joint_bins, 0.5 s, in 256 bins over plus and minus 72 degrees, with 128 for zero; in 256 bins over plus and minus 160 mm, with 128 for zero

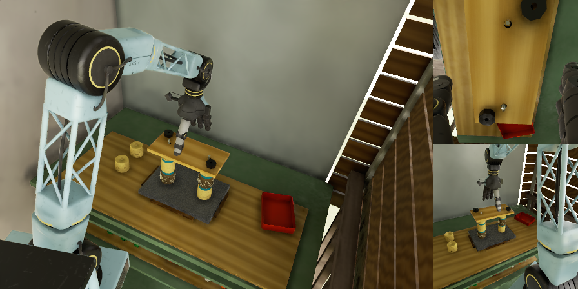R joints 23 12 1 106 0 62 -5, 594 -210 307, 0 0 -100, 96 -28 0, 152, tips 0 -90 177, 30 90 180, 0 89 178, -30 92 178. Torso joints 465. Camera -345 -345 1062, 77 3 -64, 13 -98 12

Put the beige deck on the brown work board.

128 129 128 130 128 125 128 255 128 129 128 128 123 130 128 126 128 128 127 128 128
